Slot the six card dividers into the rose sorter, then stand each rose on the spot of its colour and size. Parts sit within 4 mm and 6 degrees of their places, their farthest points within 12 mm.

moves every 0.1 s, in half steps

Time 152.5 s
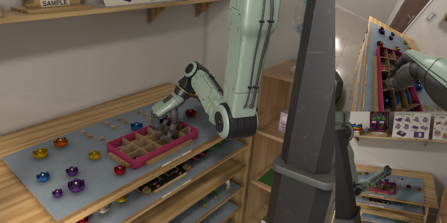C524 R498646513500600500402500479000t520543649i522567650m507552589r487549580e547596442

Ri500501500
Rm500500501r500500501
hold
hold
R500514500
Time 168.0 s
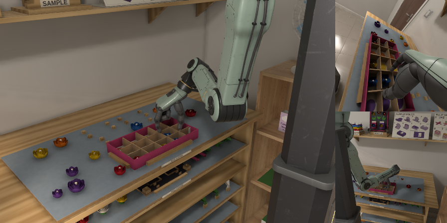C524 R502648533500600500403500476046t516509649i522595650m508553580r487550571e545592461

R498498499t504502500i498499500m500499509r500499509
R489484494t504506500i497496500
R476472489500502500500t503509500
R455478481500506500500t501504500i500499500
R435490470500510500500t501504499i501495499m500500499r500500499
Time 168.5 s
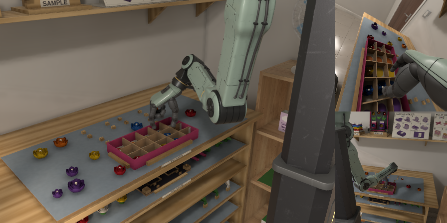C524 R494643530500600500402500479037t519516649i520592650m508552589r487549580e544593459

R421498465500512500500t500501500i500499500m500500501r500500499
R412500463500514500500t500504500
R411502462499514502500t500502500i500499500m500500501
R412504461500512503500t500505499i500496499m500500497r500500498
R412504461502512501500t500502500i500501500m500501500r500500501
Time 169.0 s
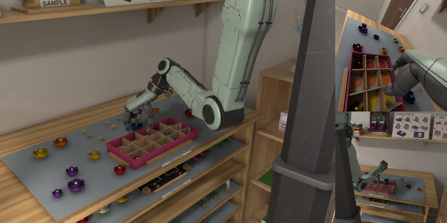C524 R470644520501600500400501491030t520521648i520588649m508552588r487549578e540594453

R411502462500514503500
R411502462500514503500
R412504461500514503500
R413504462500512503500
R418502466502512501500
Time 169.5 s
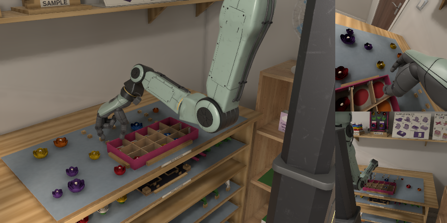C524 R446644509500600500400500504032t519521649i520592650m508553590r487549580e535594450

R426502469500510500500
R438506473499508502500
R455510481500508503500
R468512489
R485508494
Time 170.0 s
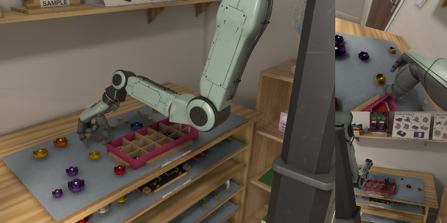C524 R433647504500600500401500510032t519521649i520592650m508553590r487549580e530593451

hold
hold
hold
hold
R500514493
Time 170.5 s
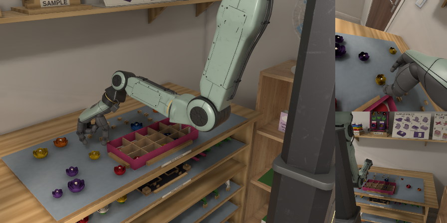C524 R433647503500600500401500510032t519521649i520592650m508553590r487549580e530593451

R499528484
R499536484
R498536489
R499530492
R501522496
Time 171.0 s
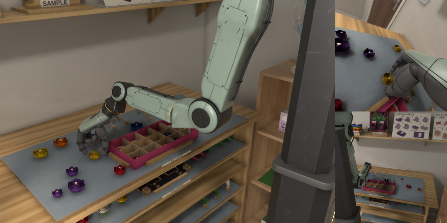C524 R432656500500600500401500510032t519521649i520592650m508553590r487549580e531593449

R501512498
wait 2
Rt500502500i500498500
Rt500505500i500495500
Ri500495500
Rt500504500i500495500
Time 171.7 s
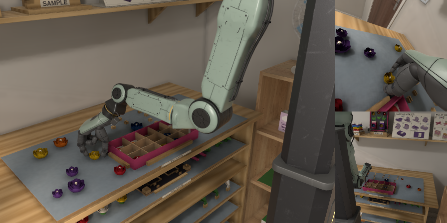C524 R433657500500600500401500510027t520524649i520588650m508553590r487549580e531593449

Rt500504500i500495500
Rt500504500i500495500
Rt500504500i501494500
Rt500502499i500496499m500499499r500500499
R500498500t500504499i500495499m500499496r500500496
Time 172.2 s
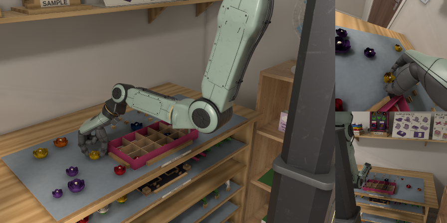C524 R433657500500600500401500510022t520527649i520583650m508553589r487549580e531593449

R500484500t500507499i500494499
R502464501m500500496r500500496
R508448503i501494499m500500496r500500497
R520440507t501506499m500500496r500500497
R547452518
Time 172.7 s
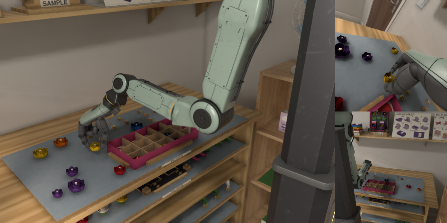C524 R434646501500600501401500510021t519528649i520583650m508552583r487549574e532593448

R574470528m500501498r500501498
R590486533
R593496536
R593502536
R593502536
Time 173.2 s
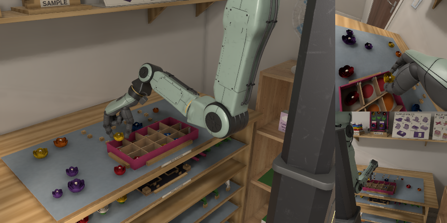C524 R458642510499600500401499510021t519528649i520583650m508553581r487550572e542595444

R593502536
R591502536
R587504534
R581504532
R568510526
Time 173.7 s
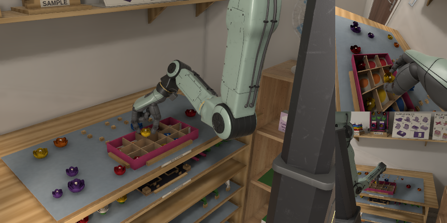C524 R482642519499600500401499510021t519528649i520583650m508553581r487550572e546596442

R553518520
R533524513
R515524506
R505514504
R500504500
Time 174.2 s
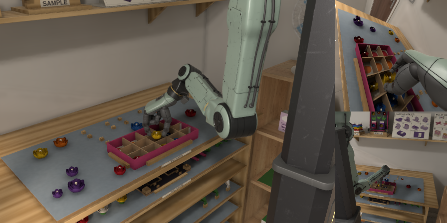C524 R490647522500600500401500510021t519528649i520583650m508553581r487550572e547596442

hold
hold
Rt499495500i499502500
Ri499503500
Rt498493500
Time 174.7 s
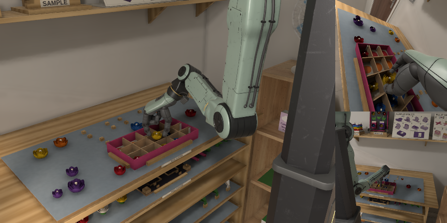C524 R490647522500600500401500510027t519523649i519585650m508553581r487550572e547596442

Rt498493500i500503500
Rt499493500i501503500
Rt499493500i501503500
Rt499494500i501503500
Ri501503500
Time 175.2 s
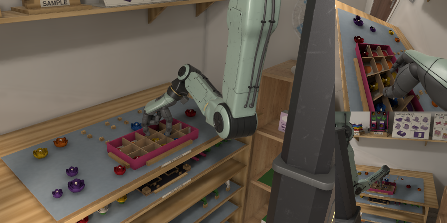C524 R490647522500600500401500510039t517513649i521590650m508553581r487550572e547596442

Rt499497500i501503500
Rt500497500i501503500
Rt500497500i501503500
Rt500498500i501503500
R498498499500502500500t503503500i498498500m500499509r500499508
R488486493t503507500
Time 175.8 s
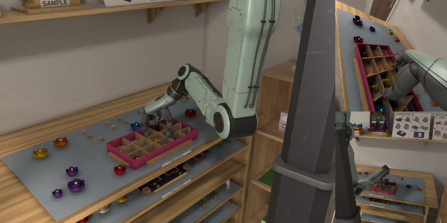C524 R489647521500600500401500511042t518511649i521593650m508552586r487549576e547596442

R475472483500504500500t503510500
R453476469500506500500t501505500
R433490456500510500500t500504500
R420498447500512500500i500497499m500500499r500500499
R414500445499512502500t500504499i500495499m500500497r500500496
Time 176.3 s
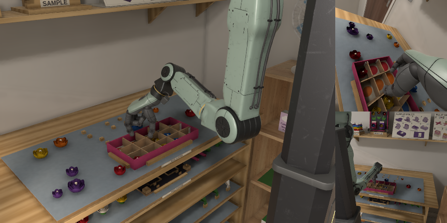C524 R473643511501600500402501519032t519519649i520589650m508552589r487549579e548596438

R412504443499512502500t500502500i500501500m499500500r500499500
R412504443500514503500r500500501
R412502443500514503500m500500502
R411502442500512503500
R411504442499512502500
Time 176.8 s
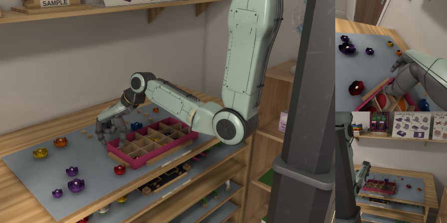C524 R448644495501600500405501531031t519521649i520591650m508552590r487549579e546596437

R412504443499512502500
R411502445500512503500
R416502446500512503500
R426502452499512502500
R437504460500510500500
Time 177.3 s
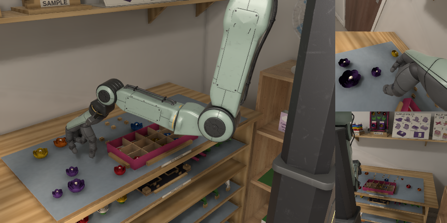C524 R426645481501600500409501542032t519521649i520591650m508552590r487549579e536595440

R452510471500506500500
R467512480
R484508491499502502500
hold
hold
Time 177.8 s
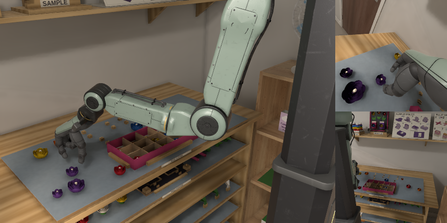C524 R420647477500600500410501544031t519521649i520591650m508552590r487549579e531594441

hold
R498514493
R495528486
R495536486
R496536489
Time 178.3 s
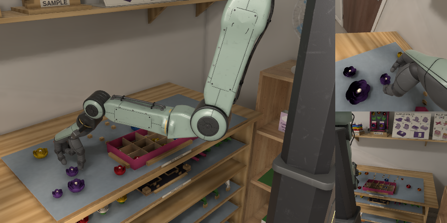C524 R419653475500600500410501544031t519521649i520591650m508552590r487549579e531594441

R498530493
R500522497
R500512500
hold
hold
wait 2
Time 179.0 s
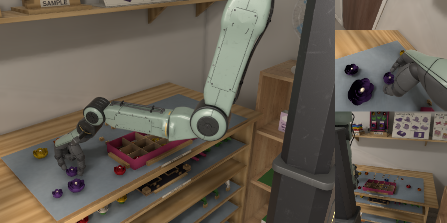C524 R419657474500600500410500544032t519521649i520591650m508552590r487549579e530594441

R500500497
hold
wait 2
Rt500504500i499496500
Rt500506500i499495500
Ri500494500
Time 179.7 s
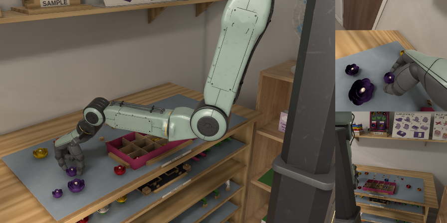C524 R419657474500600500410500544025t519525649i519588650m508552590r487549579e530594440

Rt500505500i501494500
Rt500504500i501494500
Rt500500499i500498500
Rt500504499i500495499m500500498r500500499
Rm500500496r500500496
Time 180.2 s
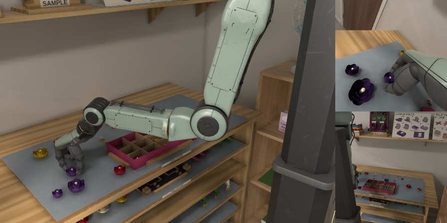C524 R419657474500600500410500544022t519527648i520584650m508552589r487549579e530594440

R500488500t501506500i501494499
R500470500t501506499m500500496r500500496
R506452505m500500496r500500497
R518436513m500500496r500501497
R540442530i500495499
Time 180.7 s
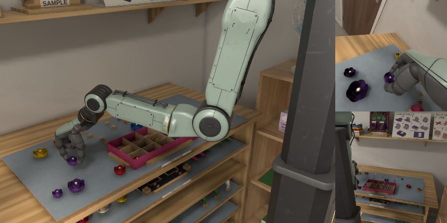C524 R422645476500600500410500544021t520528648i520584650m508552582r487549573e532594440

R565466550
R581486562500500500500
R586496565
R589500565
R587502564
